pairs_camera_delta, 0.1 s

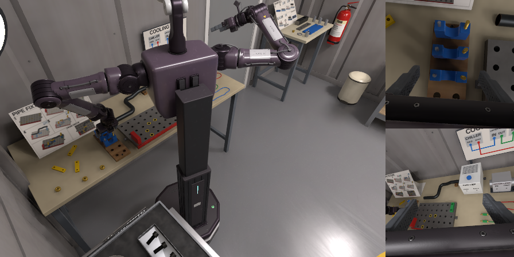R 143 -571 1380, -81 14 56, 50 -32 80, 110. L -508 19 1418, -32 41 86, 72 -48 49, 100. Base. Camera 1126, 0 -71 -70

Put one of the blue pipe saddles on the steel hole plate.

R: position x=+0 y=+0 z=+0 rotation rx=+0.1 ry=+0.0 rz=+0.0 | L: position x=+0 y=+4 z=+4 rotation rx=-0.1 ry=+0.0 rz=+0.1 | base forward=+0 left=+0 turn_left=+0.0
